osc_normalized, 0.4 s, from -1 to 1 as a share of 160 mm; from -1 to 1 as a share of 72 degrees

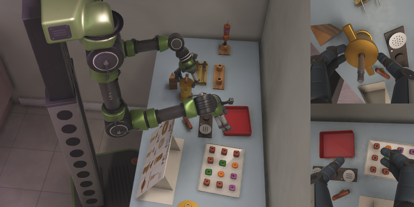R 552 -180 944, 49 -8 -87, -17 -99 0, 74, tips 0 -46 145, 12 45 147, -12 45 146. L 452 137 879, -2 1 -100, 68 -74 -2, 61, tips 0 39 145, 12 -39 147, -12 -39 147. Base. Camera 89 -1247 2409, 9 64 -76, 98 -18 -3

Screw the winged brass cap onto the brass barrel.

[0.000, -0.001, 0.000, 0.000, 0.000, 0.000, -0.18, 0.000, 0.000, 0.000, 0.000, 0.000, 0.000, 0.000, 0.000, 0.000, -0.004, -0.001, -0.087, 0.000, 0.002, 0.017, 0.27, 0.000, 0.000, 0.000, 0.000, 0.000, 0.000, 0.000, 0.000, 0.000, 0.000, 0.000, 0.000]
